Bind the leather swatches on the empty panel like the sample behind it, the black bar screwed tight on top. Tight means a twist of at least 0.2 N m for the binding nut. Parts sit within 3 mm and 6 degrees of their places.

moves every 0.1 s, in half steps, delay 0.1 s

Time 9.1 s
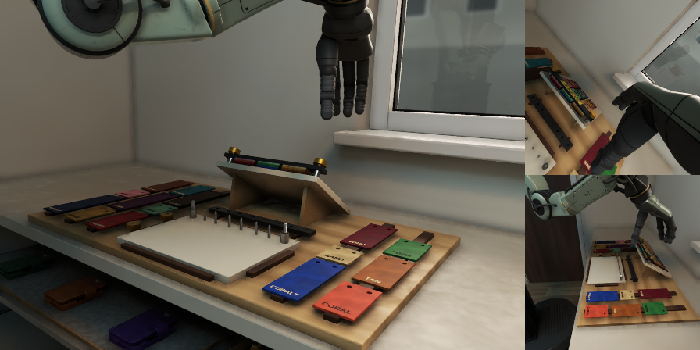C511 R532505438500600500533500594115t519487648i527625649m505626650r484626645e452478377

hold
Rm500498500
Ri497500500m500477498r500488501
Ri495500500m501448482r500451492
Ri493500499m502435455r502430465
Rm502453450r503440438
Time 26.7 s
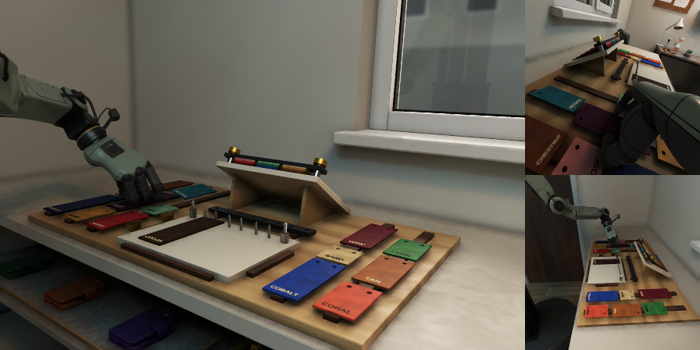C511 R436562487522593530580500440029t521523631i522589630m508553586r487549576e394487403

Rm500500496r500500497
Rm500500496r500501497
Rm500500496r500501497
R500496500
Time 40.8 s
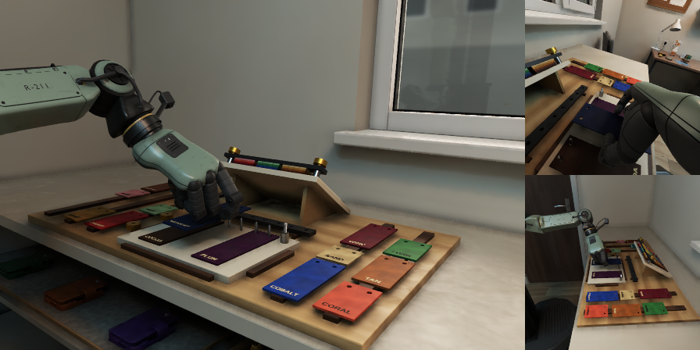C511 R480551425523593530579500439029t522524629i522590631m508554578r487551569e392500352

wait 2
R500508503497500497500
R499516504496502496500
R497516503497502497500
R500514500
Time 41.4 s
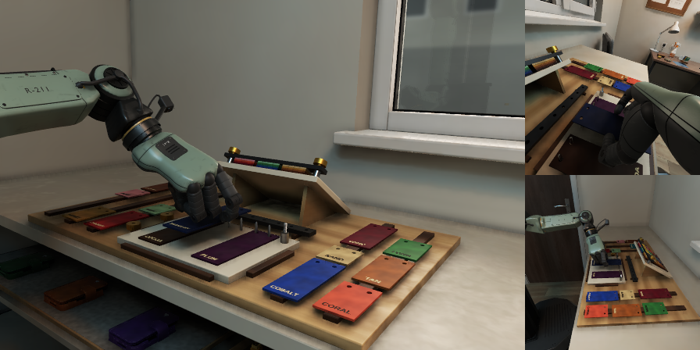C511 R480553426524593528579498439029t522524629i522590631m508554578r487551569e393500353

R500514500
R500514500
R500514500
R500516500
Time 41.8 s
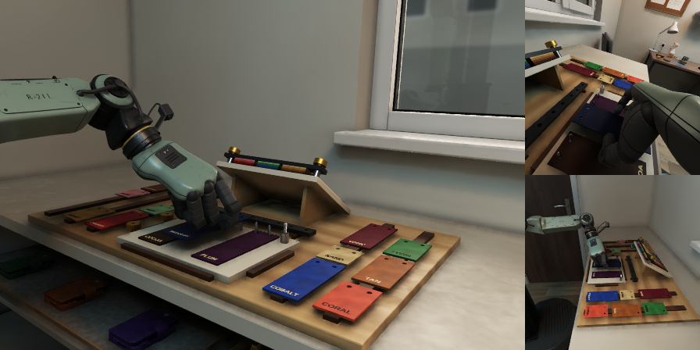C511 R480556426525593528579497439029t522524629i522590631m508554578r487551569e393500353

R500514500
R500512500
R499508499
hold
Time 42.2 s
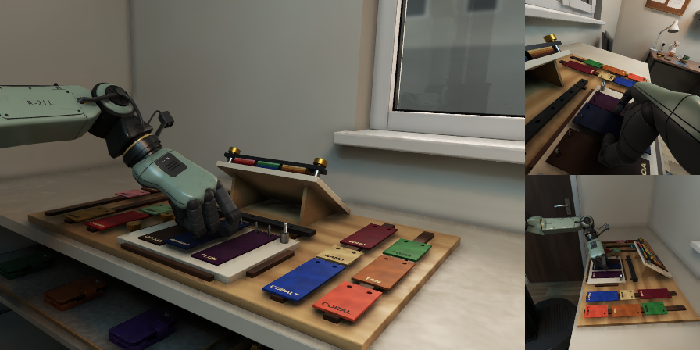C511 R480559426525593528579497439029t522524629i522590631m508554578r487551569e393500353

R500500500
hold
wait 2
R500496500t499501499i500497499
R500494500t499500500i500499500
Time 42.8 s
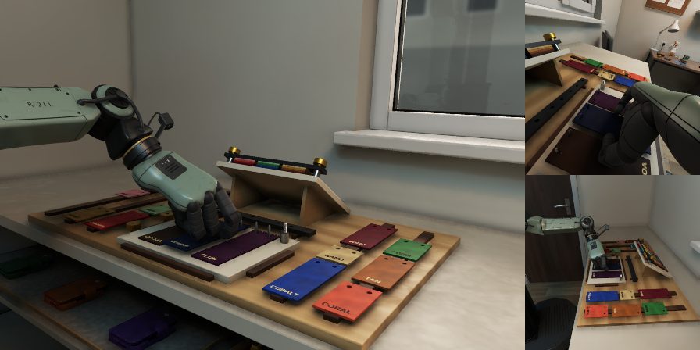C511 R480559426525593528579497439029t522524629i522590631m508554578r487551569e393500353

Rt500499500i500501501
R500498500i500501502
Rt500498500i499502503
Rt499497504i499502504m500499505r500499504
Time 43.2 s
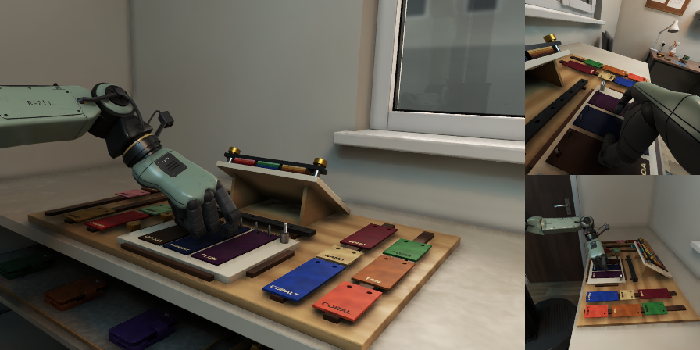C511 R480558426525593528579497439030t521523629i522590632m508554578r487551569e393500353

Rt499498503i499501501m500499508r500499506
Rt500499503m500499509r500499507
Rm500500506r500499506e499508499
Rm500500504r500499504e499516499
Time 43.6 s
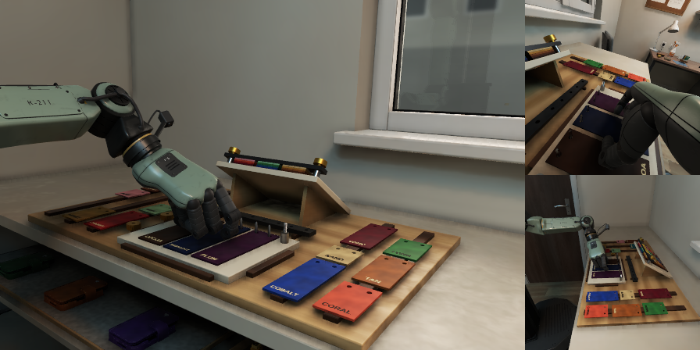C511 R480558426525593528579497439033t521520633i521592634m508552585r487549575e393500353

R499498499r500499503e499520499
Re499524499
Rm500500501r500500501e500530500
Re500534500
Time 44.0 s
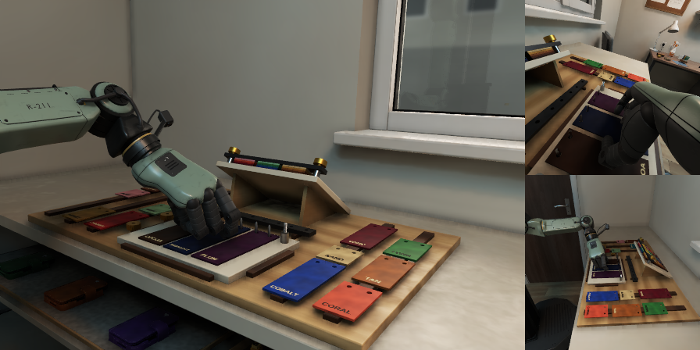C511 R480558426525593528579497439033t521520633i521592634m508552589r487548579e393504353

Re501536501
Re501538501
R501498501e502540504
Re503540505
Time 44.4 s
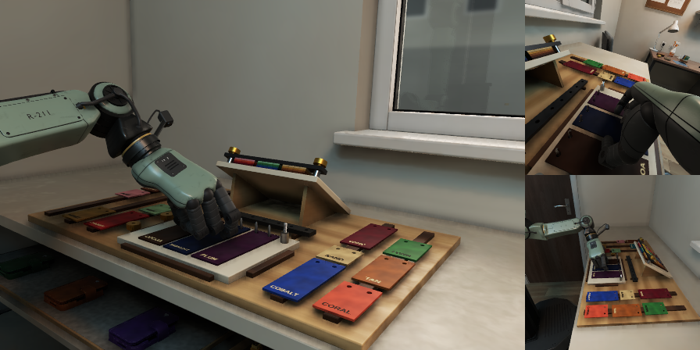C511 R480558426525593528579497439033t521520633i521592634m508552590r487548580e393512353

Re503540505
Re503540505
R500500500e503540505
Re505540507
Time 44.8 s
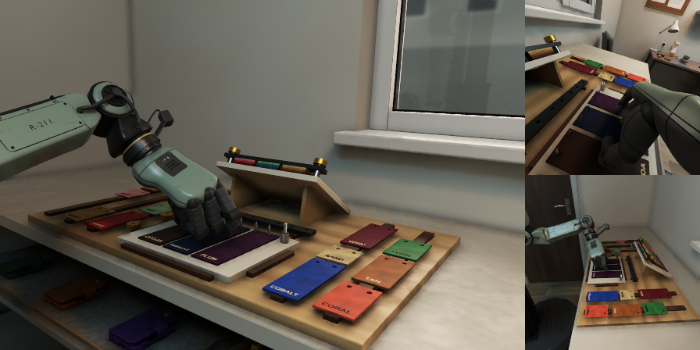C511 R480558426525593528579497439033t521520633i521592634m508552590r487548580e393521354

Re506540508
Re506538508
Re505532507
R500502500e505526507
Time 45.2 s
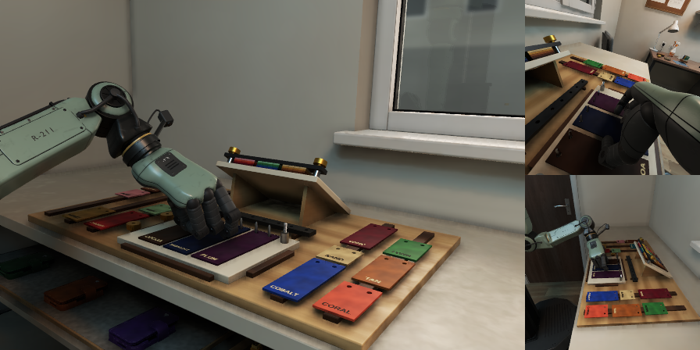C511 R480558426525593528579497439033t521520633i521592634m508552590r487548580e394530355

Re503520505
hold
Re501508501
hold
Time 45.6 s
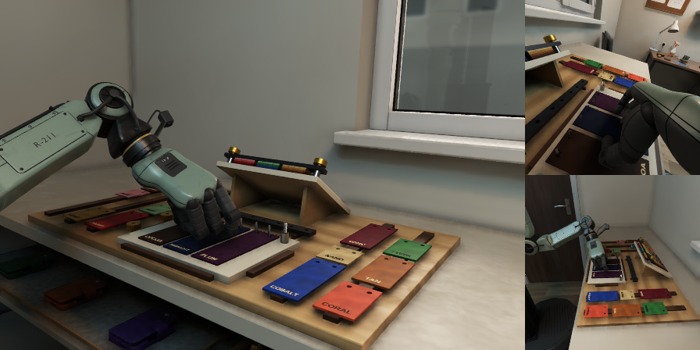C511 R480558426525593528579497439033t521520633i521592634m508552590r487548580e395534356

hold
hold
hold
R500490500t499498502i499502503
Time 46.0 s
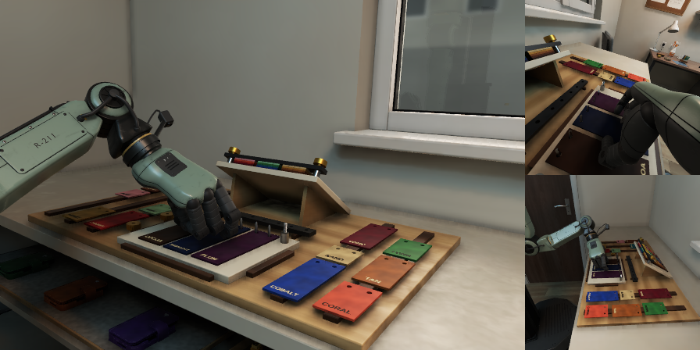C511 R480558426525593528579497439033t521520633i521592634m508552590r487548580e395535356

R499478501
R495468514
R489462528
R481472552
